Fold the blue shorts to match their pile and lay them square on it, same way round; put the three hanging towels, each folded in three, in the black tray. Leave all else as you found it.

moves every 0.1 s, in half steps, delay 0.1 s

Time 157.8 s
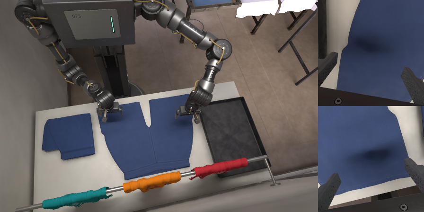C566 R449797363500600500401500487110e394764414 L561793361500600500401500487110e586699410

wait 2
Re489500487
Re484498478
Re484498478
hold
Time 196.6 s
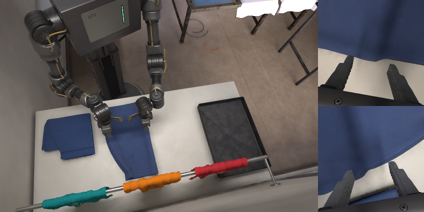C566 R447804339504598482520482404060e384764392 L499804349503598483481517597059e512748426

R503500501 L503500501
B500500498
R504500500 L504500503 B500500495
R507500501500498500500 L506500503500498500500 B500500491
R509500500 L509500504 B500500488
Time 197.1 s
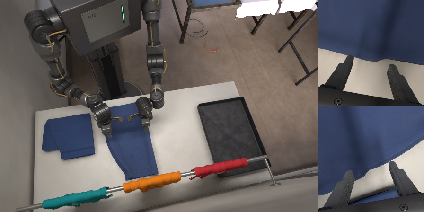C566 R447804339504598482519482404060e384764392 L499804349503598483481517597059e512748426

R512500501502496499500 L511500508500496500500 B500500485
R517500502 L515500510500496500500 B500500483
R523500503500496500500 L520500512500494500500 B500500481
R527500503498494501500 L524500514500494500500 B500500480
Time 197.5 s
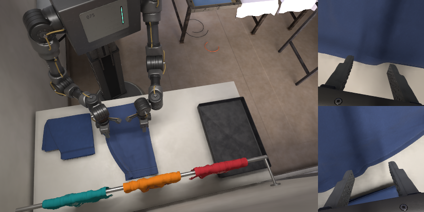C566 R445804339504598483517483403060e383764394 L497804348503598483483517597059e511749425

R530498503500492500500 L527498514500492500500 B500500478
R533498503500492500500 L529500517500492500500 B500500478
R535500503500492500500 L531500518500492500500 B500500477
R537500502500490500500 L534500518500492500500 B500500478
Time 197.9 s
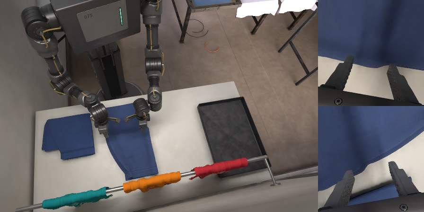C566 R443804339503598483516482403060e383764396 L495804347502598483484517597059e509751423

R538500503500490500500 L535500519500492500500 B500500478
R537500503500492500500 L537500520502490499500 B500500479
R535500504500492500500 L533500518502490499500 B500500481
R534498502500492500500 L531500517500492500500 B500500483
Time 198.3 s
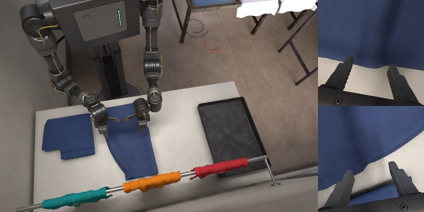C566 R443804339503598483516482403060e383764397 L496804347502598483484517597059e507754422

R532498502500492500500 L530500515499494498500 B500500485
R528500503500492500500 L528500516500494500500 B500500488
R525500502502494499500 L524500514500494500500 B500500491
R521500503502496499500 L517500511500494500500 B500500493
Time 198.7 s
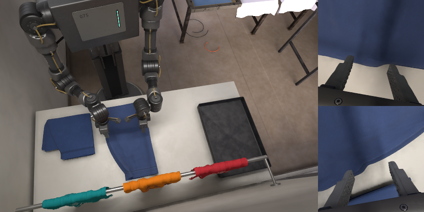C566 R444804339503598483517482403060e385763398 L497804348503598483484517597059e504756422

R517500501500496500500 L515500508
R511500501 L511500506500496500500
R511498501500498500500 L510500505
R510500502500498500500 L507500505500498500500
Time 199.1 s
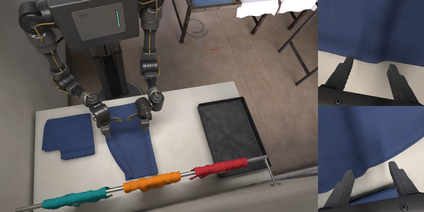C566 R446804339503599483518483403060e387763398 L499804349503598483482518597059e503757424

hold
R500500500
hold
hold
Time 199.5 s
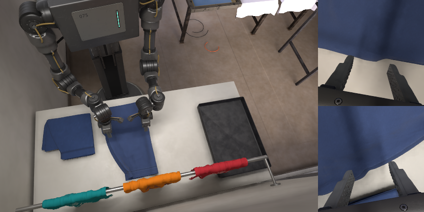C566 R448804339503599483519483403060e388763397 L500804349503598483481517597059e503757424

hold
R503506500503500500500 L500506500503500500500
R503514500 L499514498
R503522497504500502500 L499522496504500502500
